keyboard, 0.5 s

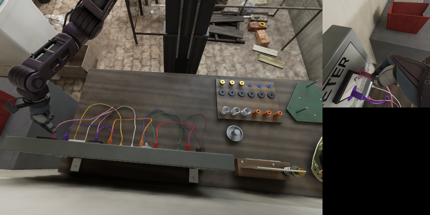R -403 521 118, 36 71 -60, -86 50 7, 0, tips 12 34 104, 14 44 106, 6 37 54, -8 35 49, -18 34 44. Base. Camera 739, -2 93 36, 100 3 0

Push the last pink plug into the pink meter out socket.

> a1 f3 w9 z9 thumb -1 -15 3 index -3 21 2 middle 0 -1 7 ring 1 -2 6 little 0 -1 3 B 1 0 0.1
